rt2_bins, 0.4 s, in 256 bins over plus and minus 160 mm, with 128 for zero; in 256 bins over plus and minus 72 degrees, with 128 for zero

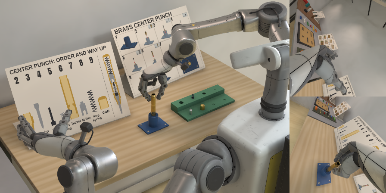R 589 -13 136, -1 0 -100, 56 83 0, 19, tips 16 32 134, 26 67 135, 7 69 135, -11 43 71. L 398 493 362, 91 -40 7, -41 -90 13, 104, tips 9 10 133, 25 -112 135, 6 -113 135, -11 -113 131. Base. Camera -581 886 1072, 68 -50 -54, -60 -80 -1

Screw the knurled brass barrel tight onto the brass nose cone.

0 128 128 128 128 128 127 255 128 132 126 128 127 128 128 126 127 128 128 128 128 128 128 128 128 128 0 128 128 128 128 128 128 128 128 128 128 128 128 128 128 128
